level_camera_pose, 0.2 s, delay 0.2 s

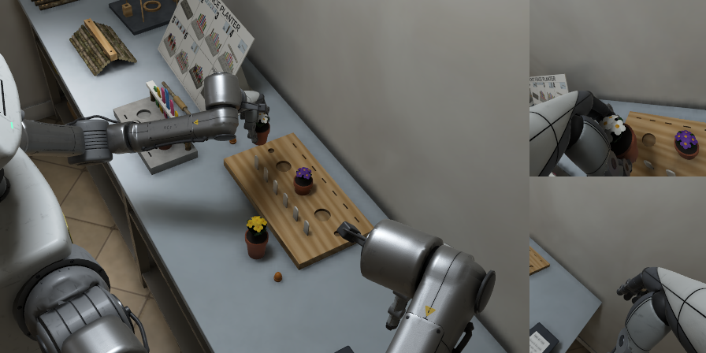R 244 813 520, 0 100 0, 79 0 61, 104, tips 9 -10 133, 25 112 135, 7 113 135, -11 113 131. L 8 1110 1190, 18 98 -5, -27 0 -96, 37, tips 14 -23 134, 26 -77 135, 7 -75 135, -11 -47 60. Base. Camera 1327, 2 73 68, 100 -2 0
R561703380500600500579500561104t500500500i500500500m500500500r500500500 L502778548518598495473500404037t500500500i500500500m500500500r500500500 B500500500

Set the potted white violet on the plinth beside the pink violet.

L481778562518598498484501401022t501481496i499512497m500509497r500501500
